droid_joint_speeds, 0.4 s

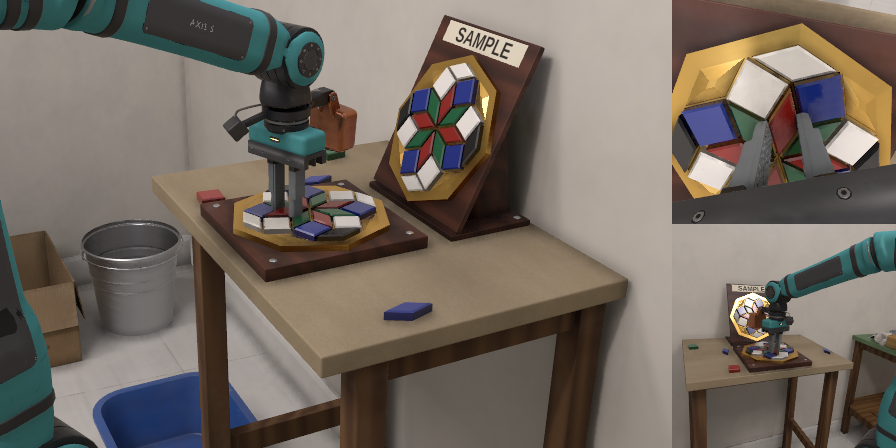R joints -21 -11 122 0 69 0, 490 168 50, 0 0 -100, -36 93 0, 25. Camera -67 -995 579, 44 80 -40, 88 -48 1

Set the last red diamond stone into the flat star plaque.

[0.00, 0.00, 0.00, 0.00, 0.00, 0.00, 0.64]
